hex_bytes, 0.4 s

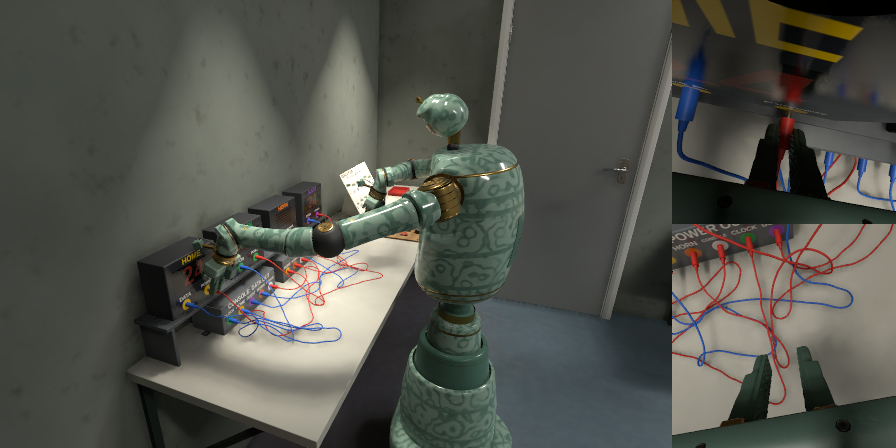R 107 541 1511, -37 91 16, 39 0 92, 26. L -377 584 1038, -37 92 16, 40 0 92, 11. Base. Camera 753, -1 34 94, 100 2 0

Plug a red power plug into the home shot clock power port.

800800800800800800C3886880A82E800800800FF5800800800
